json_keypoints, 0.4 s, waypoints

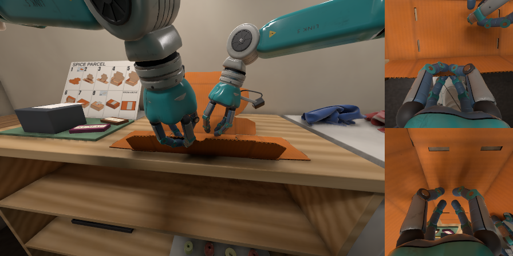R 524 -20 35, 1 29 -96, -67 71 21, 23, tips 0 -20 125, 19 0 124, 0 16 123, -16 0 123. L 411 49 50, 41 -12 -90, 58 -73 36, 2, tips 0 8 122, 9 0 122, 0 -7 121, -7 0 122. Base. Camera 172 8 162, 94 8 -33, 9 -100 0
{"right": {"points": [522.9, -55.0, 149.9, 538.5, -35.4, 30.6, 509.4, -4.5, 39.8], "thumb": [0.0, -20.4, 124.7], "index": [18.5, 0.0, 123.8], "middle": [0.0, 16.4, 123.0], "ring": [-16.1, 0.0, 123.2]}, "left": {"points": [361.7, 63.6, 158.1, 417.7, 41.3, 53.8, 405.0, 57.2, 45.9], "thumb": [0.0, 8.1, 121.8], "index": [8.9, 0.0, 121.8], "middle": [0.0, -7.2, 121.0], "ring": [-6.8, 0.0, 122.2]}, "base": [0.0, 0.0, 0.000]}

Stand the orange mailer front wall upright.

{"right": {"points": [522.1, -55.0, 150.2, 536.5, -34.0, 31.2, 509.8, -5.7, 39.6], "thumb": [0.0, -16.3, 123.0], "index": [16.8, 0.0, 123.2], "middle": [0.0, 16.2, 122.6], "ring": [-16.2, 0.0, 122.6]}, "left": {"points": [361.2, 63.7, 158.1, 416.6, 42.1, 53.4, 405.0, 56.7, 46.1], "thumb": [0.0, -5.5, 113.1], "index": [-10.6, 0.0, 108.2], "middle": [0.0, 9.5, 109.4], "ring": [14.9, 0.0, 106.5]}, "base": [-23.7, -0.8, 0.011]}
